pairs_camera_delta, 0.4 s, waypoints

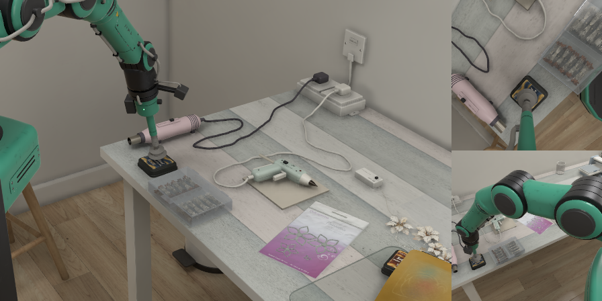R -161 8 1756, 11 77 63, -15 64 -75, 40. Camera 1702, 3 -86 -51

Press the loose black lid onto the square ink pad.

position x=-14 y=-44 z=-67 rotation rx=+10.4 ry=+0.8 rz=-1.8
